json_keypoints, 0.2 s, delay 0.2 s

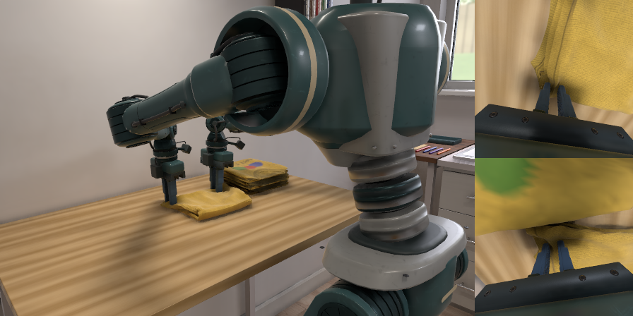R 561 -82 819, 0 6 -100, -100 -2 0, 16. L 566 83 820, 1 -5 -100, -100 -1 -1, 15. Base. Camera -342 607 1186, 74 -64 -23, -66 -75 -2
{"right": {"points": [560.7, -88.8, 939.2, 578.8, -81.4, 819.4, 542.4, -82.0, 819.4]}, "left": {"points": [564.5, 88.4, 940.2, 548.4, 82.7, 820.1, 583.7, 82.9, 820.5]}, "base": [0.0, 0.0, 0.000]}

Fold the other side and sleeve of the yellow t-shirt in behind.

{"right": {"points": [561.4, -89.7, 936.1, 576.6, -82.3, 816.3, 545.8, -82.7, 816.4]}, "left": {"points": [565.2, 88.2, 936.7, 551.6, 82.7, 816.7, 581.4, 82.9, 817.0]}, "base": [0.0, -0.1, 0.000]}
